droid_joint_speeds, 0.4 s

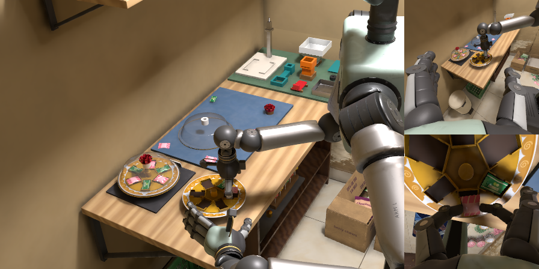R joints 7 4 -26 95 18 -102 92, 467 -124 58, -1 -6 -100, 10 -99 6, 27, tips 0 -24 129, 23 91 138, 0 21 131, -23 91 138. L joints -36 59 34 113 -58 44 105, 403 310 350, 34 -91 -22, -91 -26 -32, 126, tips 0 76 145, 23 -74 147, 0 -74 147, -23 -74 147. Torso joints 887. Camera 170 1180 1230, 23 -79 -57, -97 -22 -8

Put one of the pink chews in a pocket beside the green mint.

[0.01, 0.00, -0.03, -0.03, 0.01, 0.02, 0.02, 0.90, 0.000, 0.000, 0.000, 0.000, 0.000, 0.000, 0.000, 0.000, 0.000, 0.000, 0.000, 0.000, 0.00, 0.00, 0.00, 0.00, 0.00, 0.00, 0.00, 0.00, 0.000, 0.000, 0.000, 0.000, 0.000, 0.000, 0.000, 0.000, 0.000, 0.000, 0.000, 0.000, 0.000]
